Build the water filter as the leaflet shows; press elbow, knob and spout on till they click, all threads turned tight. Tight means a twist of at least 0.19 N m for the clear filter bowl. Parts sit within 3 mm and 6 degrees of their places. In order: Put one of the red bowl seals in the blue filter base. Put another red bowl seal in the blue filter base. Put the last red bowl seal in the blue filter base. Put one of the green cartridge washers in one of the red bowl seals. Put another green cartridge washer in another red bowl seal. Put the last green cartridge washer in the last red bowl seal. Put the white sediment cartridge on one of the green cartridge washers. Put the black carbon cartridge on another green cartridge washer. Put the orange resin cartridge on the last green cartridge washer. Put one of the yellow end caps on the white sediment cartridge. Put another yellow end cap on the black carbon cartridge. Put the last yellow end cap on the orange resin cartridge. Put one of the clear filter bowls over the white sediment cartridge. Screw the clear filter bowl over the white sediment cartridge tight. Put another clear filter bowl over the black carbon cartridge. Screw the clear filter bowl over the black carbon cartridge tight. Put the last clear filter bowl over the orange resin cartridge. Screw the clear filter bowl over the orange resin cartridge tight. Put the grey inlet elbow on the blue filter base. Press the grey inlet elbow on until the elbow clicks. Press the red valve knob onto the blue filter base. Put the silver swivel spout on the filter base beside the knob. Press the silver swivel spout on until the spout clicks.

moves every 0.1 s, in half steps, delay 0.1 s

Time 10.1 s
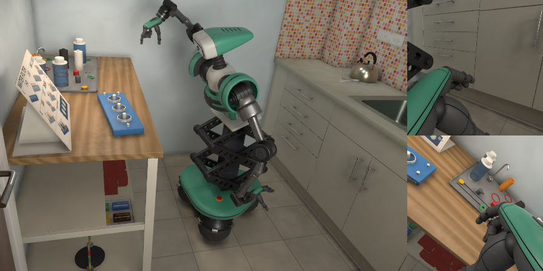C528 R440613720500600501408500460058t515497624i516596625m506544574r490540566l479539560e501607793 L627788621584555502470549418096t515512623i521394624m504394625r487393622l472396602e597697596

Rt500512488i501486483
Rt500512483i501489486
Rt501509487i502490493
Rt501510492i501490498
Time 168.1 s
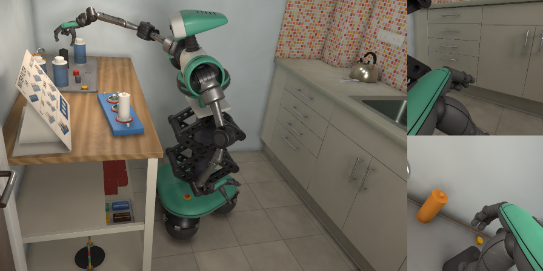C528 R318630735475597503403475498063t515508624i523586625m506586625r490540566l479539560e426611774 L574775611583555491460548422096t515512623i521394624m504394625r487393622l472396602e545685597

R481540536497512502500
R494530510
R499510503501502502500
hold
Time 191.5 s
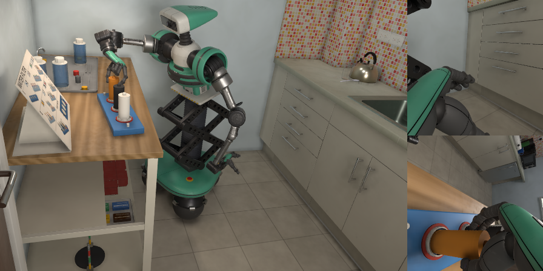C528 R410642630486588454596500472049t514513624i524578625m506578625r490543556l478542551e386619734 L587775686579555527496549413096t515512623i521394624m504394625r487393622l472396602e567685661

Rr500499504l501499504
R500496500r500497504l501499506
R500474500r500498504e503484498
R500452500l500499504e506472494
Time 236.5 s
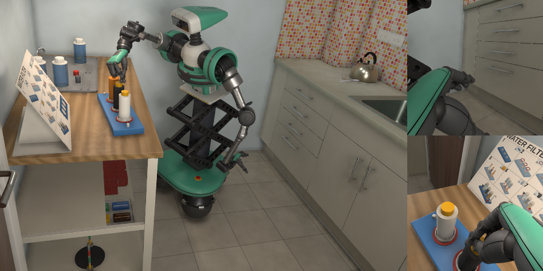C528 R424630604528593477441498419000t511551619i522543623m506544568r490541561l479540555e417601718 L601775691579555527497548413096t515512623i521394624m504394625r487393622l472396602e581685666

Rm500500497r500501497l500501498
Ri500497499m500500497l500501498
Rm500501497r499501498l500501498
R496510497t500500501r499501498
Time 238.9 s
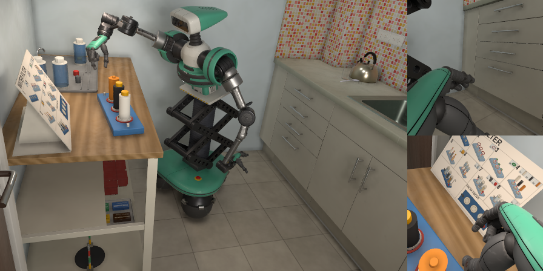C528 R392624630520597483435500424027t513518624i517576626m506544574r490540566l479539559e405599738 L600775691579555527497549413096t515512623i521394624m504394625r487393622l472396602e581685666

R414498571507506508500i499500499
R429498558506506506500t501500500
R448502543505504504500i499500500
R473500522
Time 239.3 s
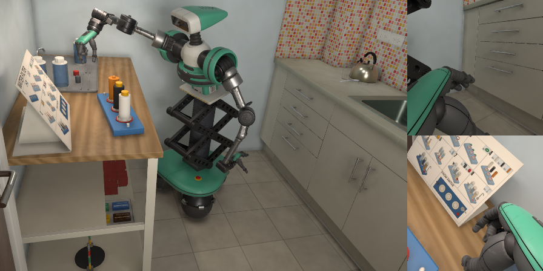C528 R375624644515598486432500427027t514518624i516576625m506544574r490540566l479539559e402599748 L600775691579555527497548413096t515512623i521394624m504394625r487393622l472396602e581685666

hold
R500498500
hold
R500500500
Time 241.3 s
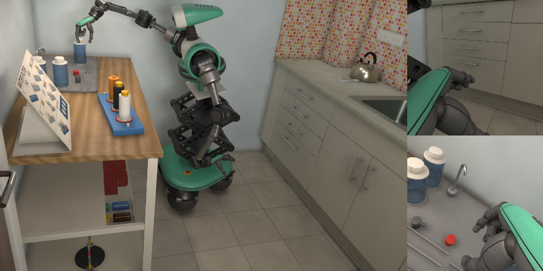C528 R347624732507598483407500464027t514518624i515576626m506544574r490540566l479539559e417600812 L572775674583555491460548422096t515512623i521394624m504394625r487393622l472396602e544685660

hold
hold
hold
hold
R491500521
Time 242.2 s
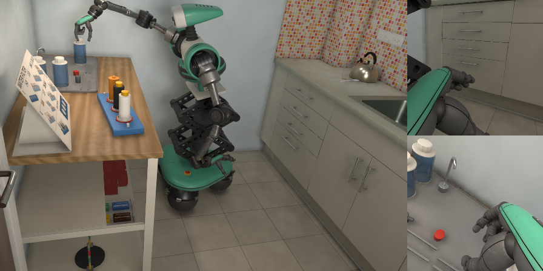C528 R342624742506599485406500465027t514518624i515576626m506544574r490540566l479539559e417601815 L572775674583555491460549422096t515512623i521394624m504394625r487393622l472396602e544685660

R453498612506506503500e511502535
R453496612506506503500e510502529
R453500612508504502500e505508520
R451500613508504502500e503508514
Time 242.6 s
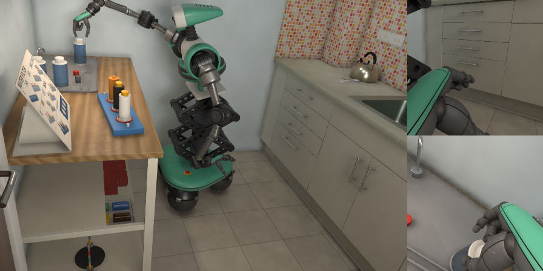C528 R334624762504599488405500468027t514518624i515576626m506544574r490540566l479539559e419602823 L572775674583555491460549422096t515512623i521394624m504394625r487393622l472396602e544685660

R452504610508506502500e499508507
R456520605508506502500e500510509
R461544593508506502500
R471576567508506502500
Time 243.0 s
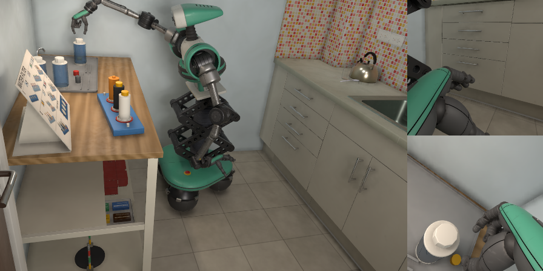C528 R324626784503600493404501471027t514518624i515576626m506544574r490540566l479539559e419604825 L572775674583555491460549422096t515512623i521394624m504394625r487393622l472396602e544685660

R482600538506506503500
R493616516507504505500
R498616505506504503500e510536531
R502598499
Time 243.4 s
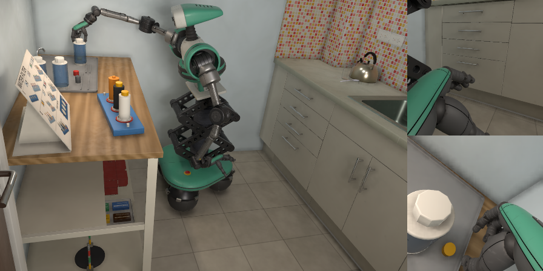C528 R320647794500600499403500475027t514518624i515576626m506544574r490540566l479539559e420612830 L572775674583555491460549422096t515512623i521394624m504394625r487393622l472396602e544685660

R501570497
R501538497
R500514500501500502500
hold
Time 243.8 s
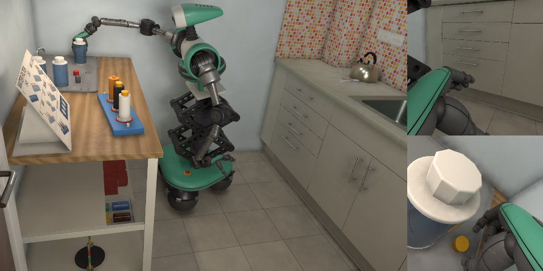C528 R320660794500600500403500476027t514518624i515576626m506544574r490540566l479539559e420616833 L572775674583555491460549422096t515512623i521394624m504394625r487393622l472396602e544685660

hold
hold
R497510495
R495524491499500498500t501503500i500496499
R496540493t501505500i500494499
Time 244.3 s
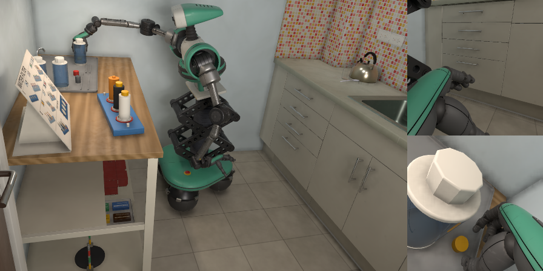C528 R320660794500600500403500476027t514518624i515576626m506544574r490540566l479539559e420616833 L572775674583555491460549422096t515512623i521394624m504394625r487393622l472396602e544685660

R498546497
R499534498t500504500i499496500
Rt500504500i500497500
Rt500504500i500497500
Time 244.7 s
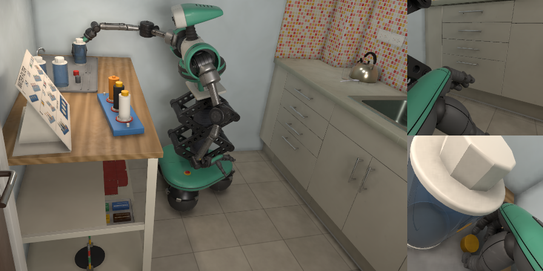C528 R319668793501600500403501476019t515523624i515571625m506544574r490540566l479539559e420620832 L572775674583555491460549422096t515512623i521394624m504394625r487393622l472396602e544685660

Rt500504500i500496500
Rt500504500
Rt500501500i499500500
Rt500505499i500496499m500500499r500500499
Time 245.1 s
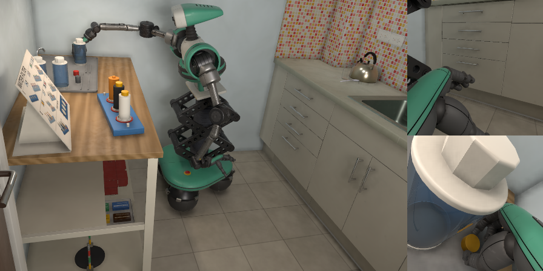C528 R319668792500600500403500476015t515526624i515568625m506544574r490540566l479539559e420620832 L572775674583555491460549422096t515512623i521394624m504394625r487393622l472396602e544685660

Rt500509498i501491498m500500497r500500497l500500497
Rt501511497i502489497
R501486502m500500497r500500497l501500497
R501464502t501512497i502489497m500500497r500500497l501501498
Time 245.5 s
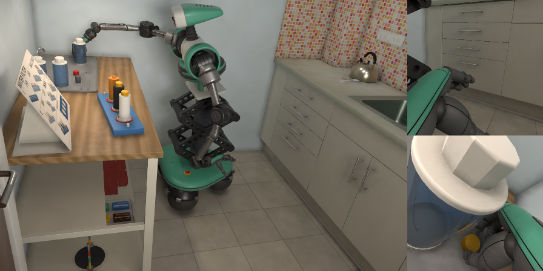C528 R319668792500600500403500476013t515527624i515567625m506544572r490540564l479540557e420620832 L572775674583555491460549422096t515512623i521394624m504394625r487393622l472396602e544685660

R500432500m500500497l501501498
R502402499m500500497r500500497l500500498e499460489
R502384499500502500500m500500497r500500497l500500498e500452484
R501376502e502452478
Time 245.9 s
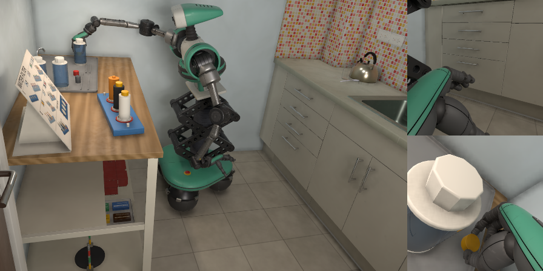C528 R319657793500600500403500476013t515527624i516567625m506544568r490540561l479540554e420615831 L572775674583555491460549422096t515512623i521394624m504394625r487393622l472396602e544685660

R502380495500502500500m500500497r500501498l500501498e496452468
R503382489500504500500
R510398465m500500497r500501498
R519422432
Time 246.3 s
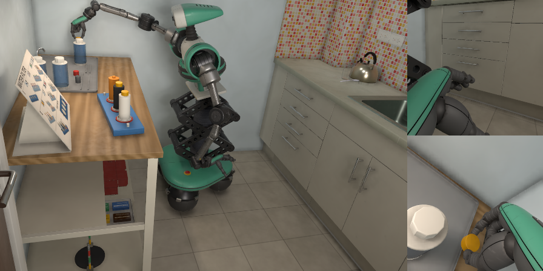C528 R320633792500600499403500478013t515527624i516567625m506544565r490540558l478541552e419606826 L572775674583555491460548422096t515512623i521394624m504394625r487393622l472396602e544685660

R531454404500502500500
R541480394m500501499r500501499l500501499
R560496402500504500500e505486502
R579500416e514482520
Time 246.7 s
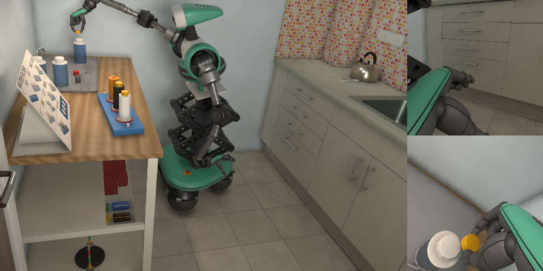C528 R324622778500600499402500479013t515527624i516567625m506544563r490541557l478541552e418600819 L572775674583555491460549422096t515512623i521394624m504394625r487393622l472396602e544685660

R598498433500504500500t502511497r499502499
R608498448
R611498456
R613500459499502498500
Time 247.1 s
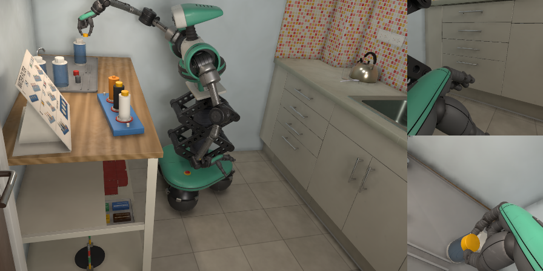C528 R343622761499600500402500482013t516527624i516567625m506545563r490543556l478542551e422598825 L572775674583555491460549422096t515512623i521394624m504394625r487393622l472396602e544685660

R601500464499504498500e519484521
R582500470
R551498480
R523500492
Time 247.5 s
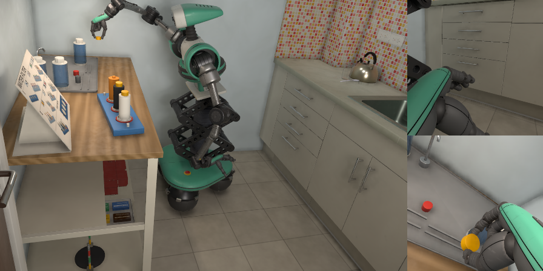C528 R363622753499600500401499484013t516527624i516567625m506545563r490543555l478542551e426595830 L572775674583555491460549422096t515512623i521394624m504394625r487393622l472396602e544685660

hold
hold
R500498500
hold
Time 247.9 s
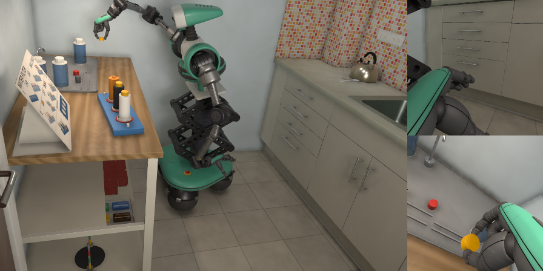C528 R366622752500600500401500484013t516527624i516567625m506545563r490543555l478542551e426595830 L572775674583555491460549422096t515512623i521394624m504394625r487393622l472396602e544685660

hold
B500500503
B501501510
B502502522
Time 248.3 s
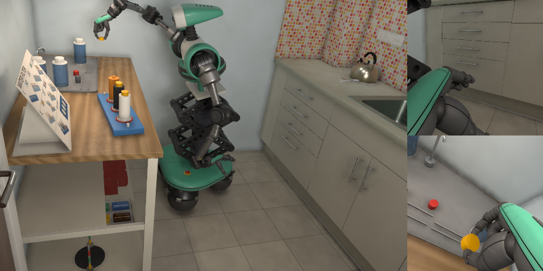C528 R366622752500600500401500484013t516527624i516567625m506545563r490543555l478542551e426595830 L573775674583555491460548422096t515512623i521394624m504394625r487393622l472396602e544685660

B503504535
B503505546
B504506556
B504506565
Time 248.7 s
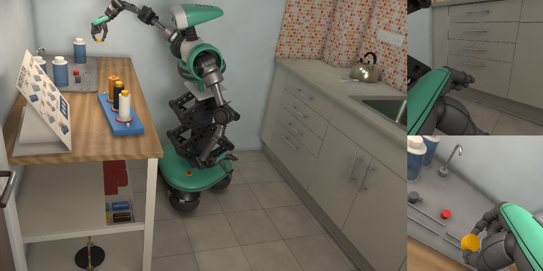C528 R365622737500600500403500475013t516527624i516567625m506545563r490543555l478542551e419595820 L578775677584554498467548419096t515512623i521394624m504394625r487393622l472396602e551685661

B505507573
B505508579
B506508583
B506509585
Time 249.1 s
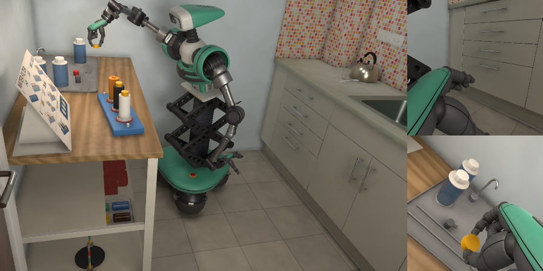C528 R369622709500600500409500459013t516527624i516567625m506545563r490543555l478542551e406595795 L589775685583555512481548415096t515512623i521394624m504394625r487393622l472396602e567685665

B506509585
B506509583
B505508579
B505507573
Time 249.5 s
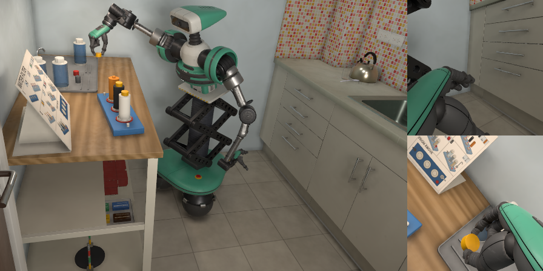C528 R382622670500600500421500439013t516527624i516567625m506545563r490543555l478542551e398595763 L601775699578555532501549413096t515512623i521394624m504394625r487393622l472396602e585685674

B504506566
B504505558
B503505548
B503504536
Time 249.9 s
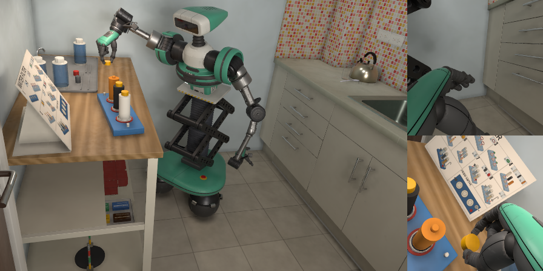C528 R402622638500600500436500423013t516527624i516567625m506545563r490543555l478542551e396595736 L609775714569555548520549415096t515512623i521394624m504394625r487393622l472396602e597685685

B502503524
B501501512
hold
hold
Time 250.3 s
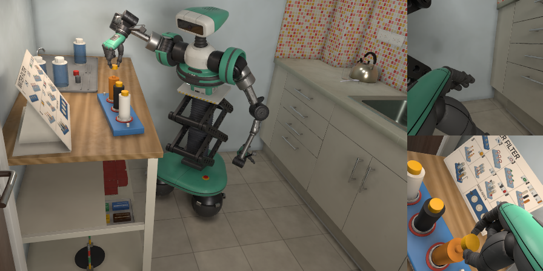C528 R411622628500600500442500419013t516527624i516567625m506545563r490543555l478542551e398595725 L612775720565555553527549417096t515512623i521394624m504394625r487393622l472396602e601685689

hold
hold
R500524500500502500500
R497544502
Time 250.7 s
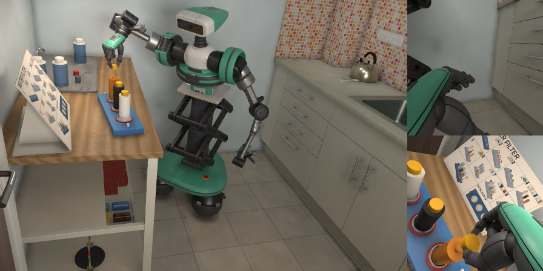C528 R410622628500600500442500419013t516527624i516567625m506545563r490543555l478542551e397595726 L611775720565555553527549417096t515512623i521394624m504394625r487393622l472396602e601685689

R497540502500502500500
hold
hold
hold
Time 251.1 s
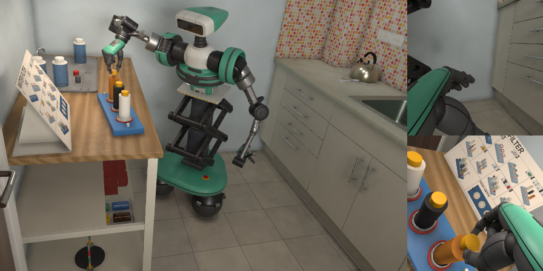C528 R410628628500600500441500419013t516527624i516567625m506545563r490543555l478542551e396597726 L611775720565555553527549417096t515512623i521394624m504394625r487393622l472396602e601685689

hold
R502504503501500502500
R503508505503502505500
R503514505
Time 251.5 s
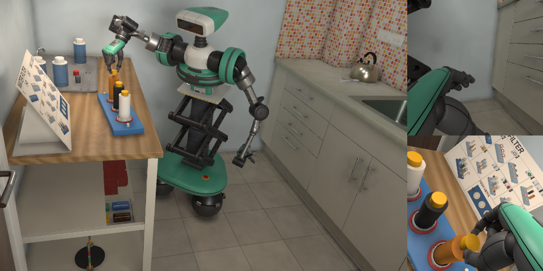C528 R410628628500600500441500419013t516527624i516567625m506545563r490543555l478542551e396597726 L611775720565555553527549417096t515512623i521394624m504394625r487393622l472396602e601685689

R504518503
R501524502
R500522500
R500518500
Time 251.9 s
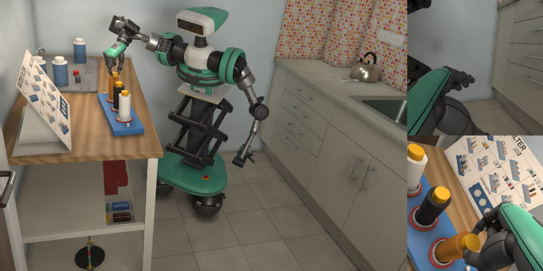C528 R411631629498600501440500420013t516527624i516567625m506545563r490543555l478542551e396598726 L612775720565555553527549417096t515512623i521394624m504394625r487393622l472396602e601685689

hold
hold
hold
Rt500508499i500493499
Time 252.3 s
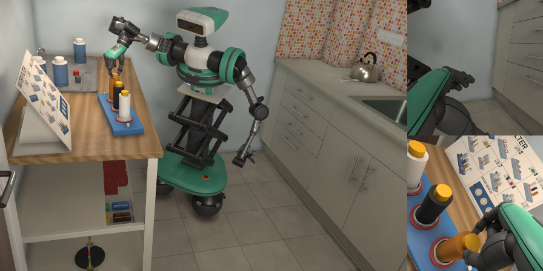C528 R411634629498600501440500420013t516527624i516567625m506545563r490543555l478542551e395599726 L612775720565555553527549417096t515512623i521394624m504394625r487393622l472396602e601685689

Ri500492499
Rt500504499i500495499
Rt501500500i501499500
Rt501499499i501500499
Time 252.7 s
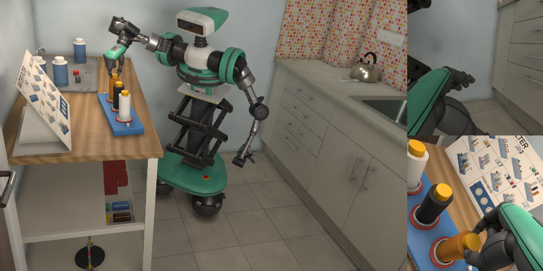C528 R411634629498600501440500420013t515528624i515568625m506545563r490543555l478542551e395599726 L612775720565555553527549417096t515512623i521394624m504394625r487393622l472396602e601685689

Rt501498500i501501500
Rt500498500i500502500
Rt500497500i500502500
Rt500497500i500503500
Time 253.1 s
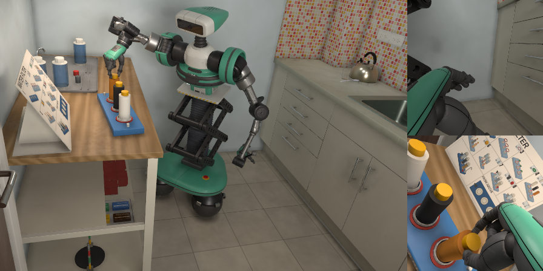C528 R411634629498600501440500420016t516526624i516570625m506545563r490543555l478542551e395599726 L611775720565555553527549417096t515512623i521394624m504394625r487393622l472396602e601685689

Rt500496500i500502500m500499503r500498502l500499502
Rm500499506r500499504l500499503
Rt499497500i499501500r500498507l501498506
R500488500i499501500m500500506l501499503
